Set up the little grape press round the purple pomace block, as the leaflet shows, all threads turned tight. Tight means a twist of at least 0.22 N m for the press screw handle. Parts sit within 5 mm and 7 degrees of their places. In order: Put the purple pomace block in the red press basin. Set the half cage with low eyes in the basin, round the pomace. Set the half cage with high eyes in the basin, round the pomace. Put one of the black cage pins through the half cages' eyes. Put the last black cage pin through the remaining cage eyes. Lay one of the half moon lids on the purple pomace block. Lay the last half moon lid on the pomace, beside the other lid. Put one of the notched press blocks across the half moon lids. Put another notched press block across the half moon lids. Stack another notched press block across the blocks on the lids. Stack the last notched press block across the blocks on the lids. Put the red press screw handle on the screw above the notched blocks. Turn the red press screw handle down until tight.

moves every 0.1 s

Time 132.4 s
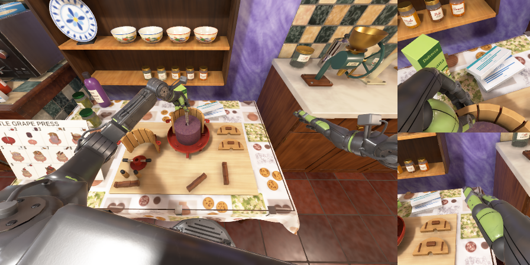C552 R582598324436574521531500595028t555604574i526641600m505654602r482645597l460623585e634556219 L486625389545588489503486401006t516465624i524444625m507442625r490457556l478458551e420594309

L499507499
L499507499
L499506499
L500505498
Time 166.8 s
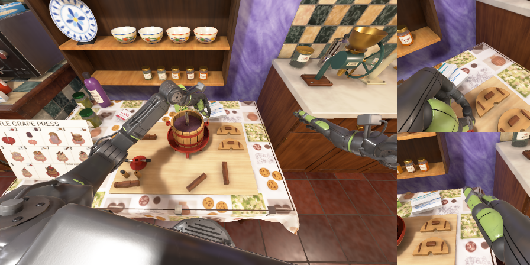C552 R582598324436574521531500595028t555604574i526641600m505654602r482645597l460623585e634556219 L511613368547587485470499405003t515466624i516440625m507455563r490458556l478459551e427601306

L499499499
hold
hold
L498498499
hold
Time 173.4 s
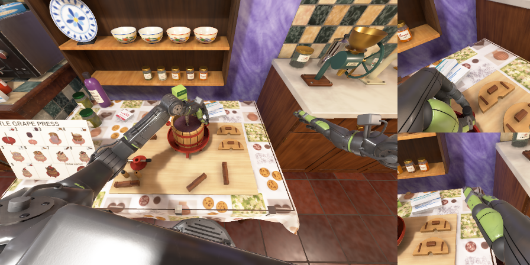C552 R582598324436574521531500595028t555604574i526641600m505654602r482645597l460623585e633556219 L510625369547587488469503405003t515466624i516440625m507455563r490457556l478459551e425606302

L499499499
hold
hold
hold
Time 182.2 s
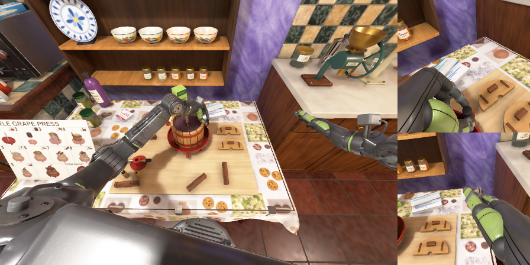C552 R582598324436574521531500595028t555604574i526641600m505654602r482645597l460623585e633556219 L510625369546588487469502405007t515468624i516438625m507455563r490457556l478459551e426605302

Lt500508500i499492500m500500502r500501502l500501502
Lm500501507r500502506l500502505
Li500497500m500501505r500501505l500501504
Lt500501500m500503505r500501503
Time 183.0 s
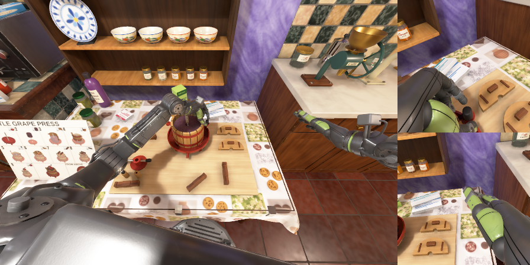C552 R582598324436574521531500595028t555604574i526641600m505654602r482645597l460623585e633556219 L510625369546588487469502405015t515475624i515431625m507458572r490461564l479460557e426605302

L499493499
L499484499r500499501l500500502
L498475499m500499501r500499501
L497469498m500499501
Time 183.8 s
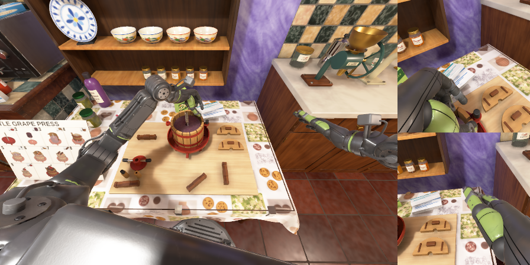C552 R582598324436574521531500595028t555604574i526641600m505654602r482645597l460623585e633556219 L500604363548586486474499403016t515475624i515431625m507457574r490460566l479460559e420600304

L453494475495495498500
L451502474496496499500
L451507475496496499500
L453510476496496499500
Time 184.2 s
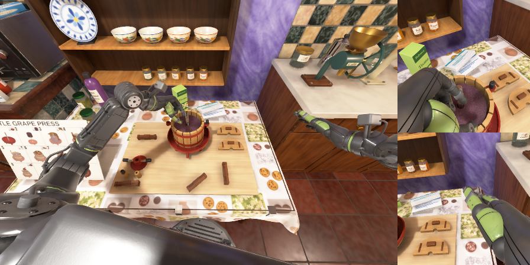C552 R582598324436574521531500595028t555604574i526641600m505654602r482645597l460623585e634556219 L480605353551585485481494402016t515475624i515431625m507457574r490460566l479460559e402599292

L453511476497496499500
L452512476497497499500
L453513477498497499500
L455513477499496499500
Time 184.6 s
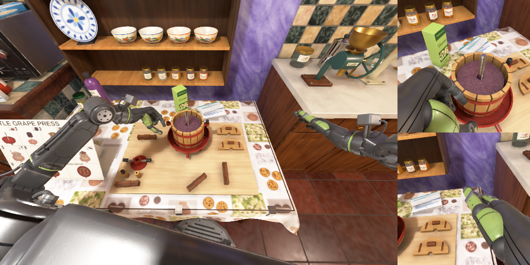C552 R582598324436574521531500595028t555604574i526641600m505654602r482645597l460623585e634556219 L460611343553583485486491401016t515475624i515431625m507457574r490460566l479460559e385593273

L457514477499496499500e487501449
L456516477500496499500e502518447
L454520476501495499500e507520444
L454522475501494500500e509515444
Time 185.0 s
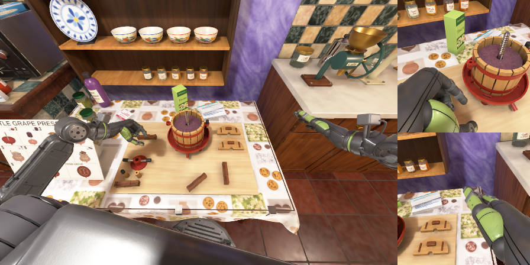C552 R582598324436574521531500595028t555604574i526641600m505654602r482645597l460623585e634556220 L441618334556582490493493401016t515475624i515431625m507457574r490460566l479460559e382596250

L455522475501492499500
L457523475502491499500
L458526474502490498500
L460528474503489498500
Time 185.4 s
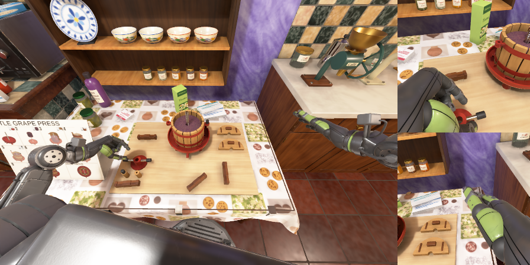C552 R582598325436574521531500595028t555604574i526641600m505654602r482645597l460623585e634556220 L422628324559581500507496400016t515475624i515431625m507457574r490460566l479460559e390601227

L463529476503489498500
L465531477503489498500
L473528482503491498500
L484524489502495498500
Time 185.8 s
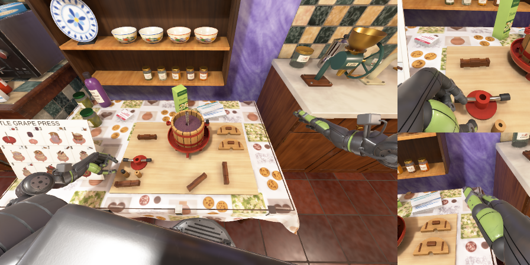C551 R582598325436574521531500595028t555604574i526641600m505654602r482645597l460623585e634556220 L409640315560579513521500402016t515475624i515431625m507457574r490460566l479460559e401604213

L493515495501497499500
L498506499500499500500
hold
hold
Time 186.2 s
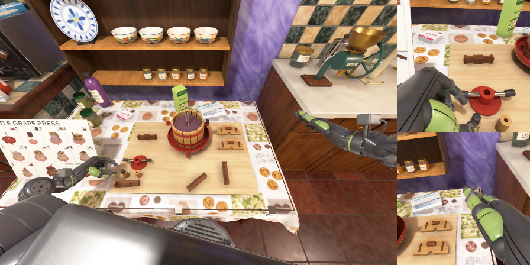C552 R582598325436574521531500595028t555604574i526641600m505654602r482645597l460623585e634556220 L408643315560578514522500402016t515475624i515431625m507457574r490460566l479460559e403605212

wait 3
L501500501
hold
L500500501
hold
hold
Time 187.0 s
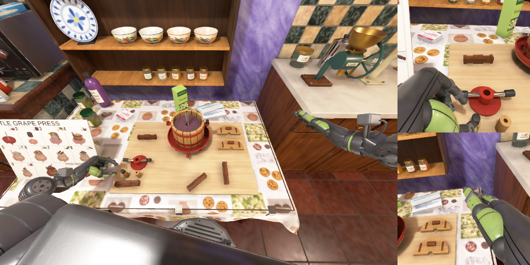C552 R582598325436574521531500595028t555604574i526641600m505654602r482645597l460623585e634556220 L408643315560578514522500402016t515475624i515431625m507457574r490460566l479460559e403605212

L504506501
L508512502
L509515502499500500500
L508515501
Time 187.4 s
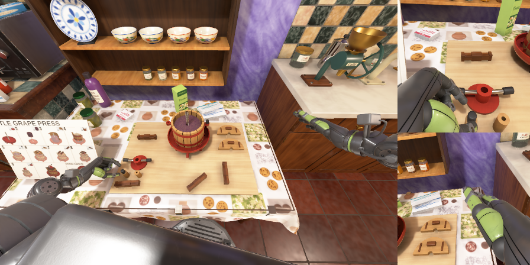C552 R582598325436574521531500595028t555604574i526641600m505654602r482645597l460623585e634556220 L411647315560579513522500402016t515475624i515431625m507457574r490460566l479460559e404607213

L506512501
L504509501
L502505501
hold
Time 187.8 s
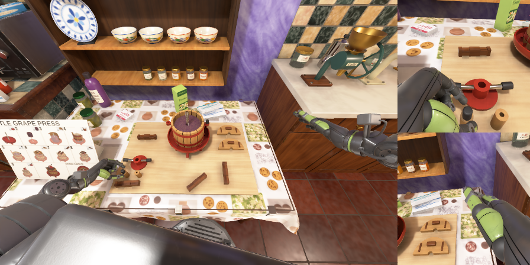C552 R582598325436574521531500595028t555604574i526641600m505654602r482645597l460623585e634556220 L413652316560579513522500402016t515475624i515431625m507457574r490460566l479460559e406609213

L500500500
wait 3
Lt500496500i500505500
hold
Lt500496500i500505500
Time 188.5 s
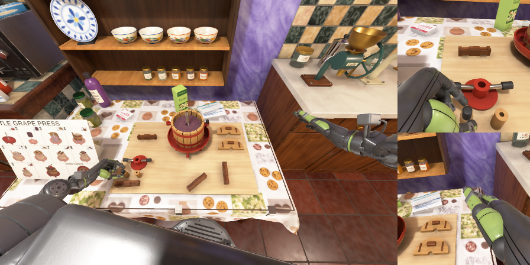C552 R582598325436574521531500595028t555604574i526641600m505654602r482645597l460623585e634556220 L413652316560579513522500402012t515472624i515435625m507457574r490460566l479460559e406609213

Lt500496500i500505500
Li501505500
Lt500496500i501505500
Lt500496500i501505500
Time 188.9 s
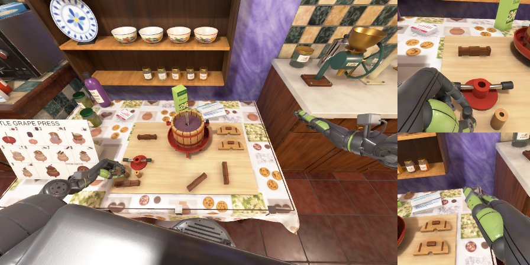C552 R582598325436574521531500595028t555604574i526641600m505654602r482645597l460623585e634556220 L413652316560579513522500402005t515469624i516440626m507457574r490460566l479460559e406609213

Lt500499500i500502500
Lt501495498i501507497r500500499l500500499
Lt501489496i502512495m500500497r500500497l500500497
Lt501486495i502513495l501500497
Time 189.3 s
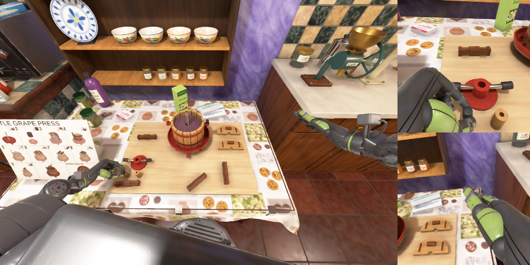C552 R582598325436574521531500595028t555604574i526641600m505654602r482645597l460623585e634556220 L413652316560579513522500402004t515468624i516442625m507457573r490460565l478460558e406609213

Lm500500497r500500497
L500495500m500500497r500500497l501499498
L500486500m500500497l500500498
L500479500m500500497r500500497l500500498
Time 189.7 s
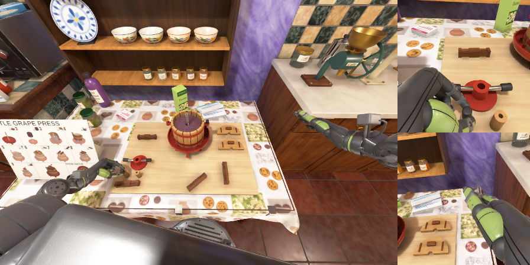C552 R582598325436574521531500595028t555604574i526641600m505654602r482645597l460623585e634556220 L413649316560579513522500402003t515467624i516442625m507456569r490460561l479460555e405608213

L500475500m500500497r500500497l500500498
L503473504
L509473510t502487496m500500497r500499497l500499498
L517475519
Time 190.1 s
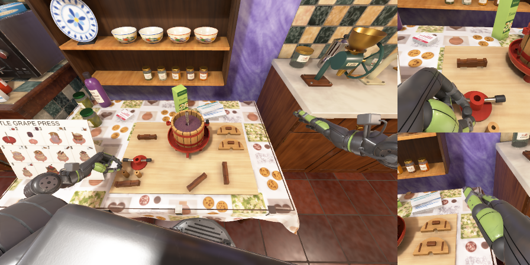C551 R582598325436574521531500595028t555604574i526641600m505654602r482645597l460623585e634556220 L415638318560579513522500402003t515467624i516442625m507456566r491460558l479460553e402605213

L526477529
L531478536m500499498r499499499l500499499
L533480538
L533481537
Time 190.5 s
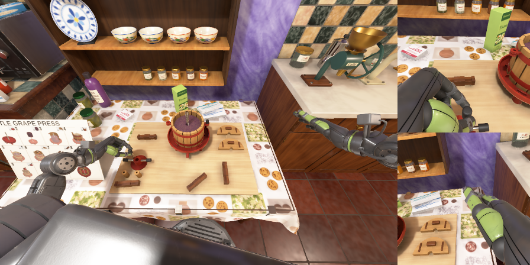C552 R582598325436574521531500595028t555604574i526641600m505654602r482645597l460623585e634556220 L427629332560579513522500402004t515467624i516442625m507455563r490458556l478458551e397609227

L533481536r500498499
L533481536
L533480537e505508553
L532481537e510507553
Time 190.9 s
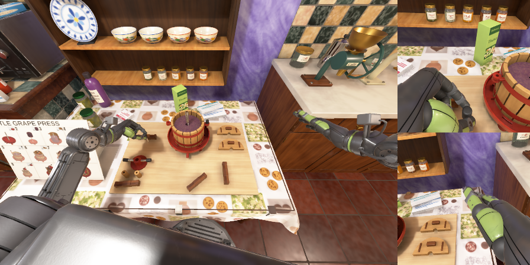C552 R582598325436574521531500595028t555604574i526641600m505654602r482645597l460623585e634556220 L442621347560579513522500403004t515467624i516442625m507455563r490457556l478458551e397612249

L532481537
L532482536501500499500
L532484536
L528488531
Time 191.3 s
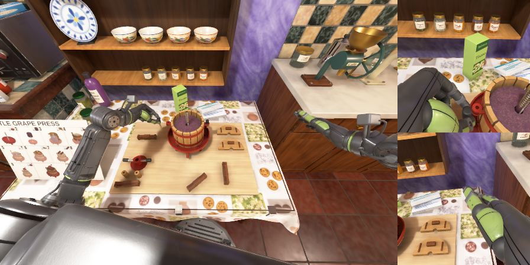C552 R582598324436574521531500595028t555604574i526641600m505654602r482645597l460623585e634556219 L456615363561578514522500403004t515467624i516442625m507455563r490457556l478458551e404613271

L520494522
L511498512
hold
hold
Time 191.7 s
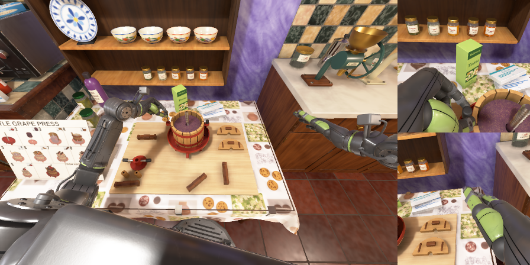C552 R582598324436574521531500595028t555604574i526641600m505654602r482645597l460623585e634556219 L461613370561578514522500403004t515467624i516442625m507455563r490457556l478458551e408613278

L499499499
hold
L500500500
L499502499
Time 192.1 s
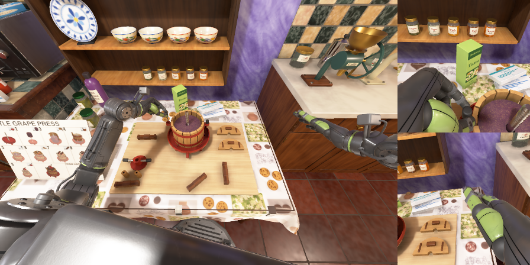C552 R582598324436574521531500595028t555604574i526641600m505654602r482645597l460623585e634556219 L462614370561578514522500403004t515467624i516442625m507455563r490457556l478458551e409613278

L498504499
L498505499499500500500
L499505499
L499505499
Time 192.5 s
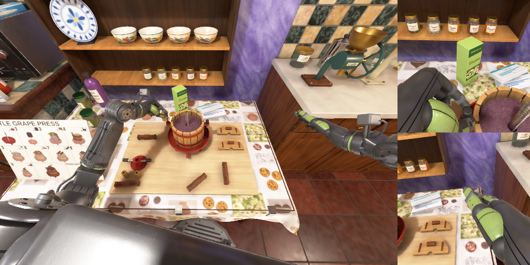C552 R582598324436574521531500595028t555604574i526641600m505654602r482645597l460623585e634556219 L461616370561578513522499403004t515467624i516442625m507455563r490457556l478458551e409614278

L499505499
L499505499
L499505498
L499505498
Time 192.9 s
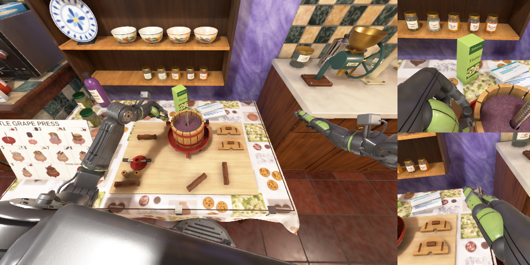C552 R582598324436574521531500595028t555604574i526641600m505654602r482645597l460623585e634556219 L461618370561578513522499403004t515467624i516442625m507455563r490457556l478458551e409614276

L499504499
L499505499
L500505499
L500505499
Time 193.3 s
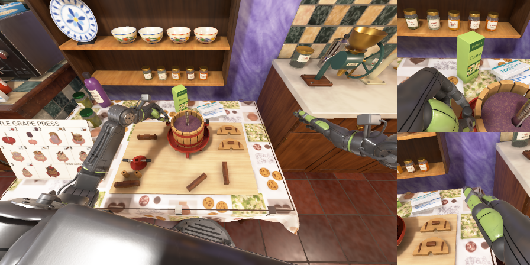C552 R582598324436574521531500595028t555604574i526641600m505654602r482645597l460623585e634556219 L461621370561578513522499403004t515467624i516442625m507455563r490457556l478458551e409615275

L499504499
L499505499
L499505499
L499505499
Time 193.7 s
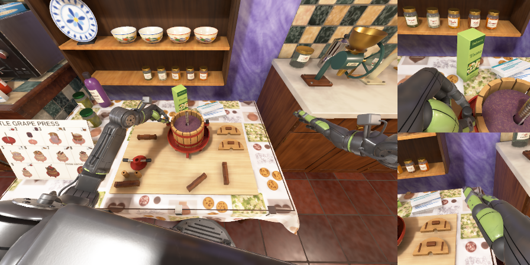C552 R582598324436574521531500595028t555604574i526641600m505654602r482645597l460623585e634556219 L461623370561578513522499403004t515467624i516442625m507455563r490457556l478458551e409616274

L500504499
L500504499
L499505499
L499503499
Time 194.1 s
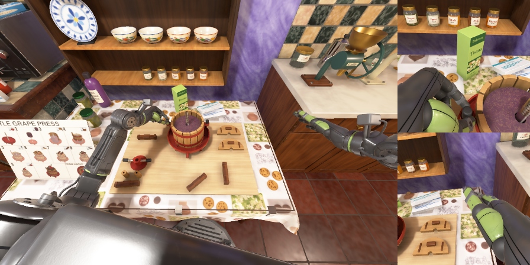C552 R582598324436574521531500595028t555604574i526641600m505654602r482645597l460623585e634556219 L461626370561578513522499403004t515467624i516442625m507455563r490457556l478458551e410616273

hold
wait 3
L499500498
hold
hold
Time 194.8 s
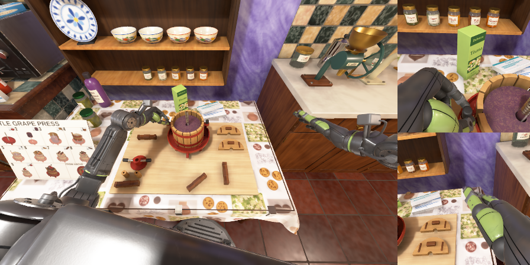C552 R582598324436574521531500595028t555604574i526641600m505654602r482645597l460623585e634556219 L461626370561578513522499403004t515467624i516442625m507455563r490457556l478458551e409616273

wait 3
Lt501492498i501508498
Lt500499500i500501500
Lt500502500i500498500
Lt500504500i500496500
Lt500508500i500491500m500500502r500501501l500501501
Lt500517500i499482500r500501502l500500503
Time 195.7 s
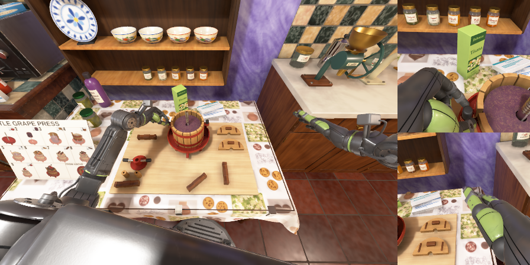C552 R582598324436574521531500595028t555604574i526641600m505654602r482645597l460623585e634556219 L461626369561578513522499403011t515472624i516437625m507455563r490457556l478458551e409616273

Lt500512500i499485500m499501507r500502506l501502505
Lm499500506r500501504l500501503
Li500498500m500500506r500501507l501502505
Lm500500505r500501505
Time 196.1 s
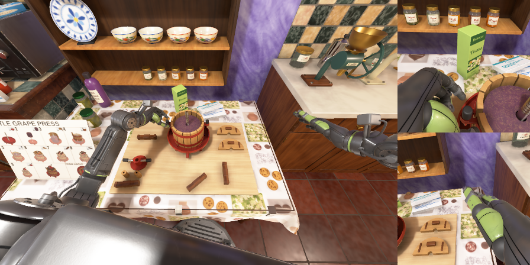C552 R582598324436574521531500595028t555604574i526641600m505654602r482645597l460623585e634556219 L461626369561578513522499403030t515484624i515422625m506456570r490459562l478460556e409616273

Lr500501503
Lr500500502l500500501
Ll500500501
hold
L499495499
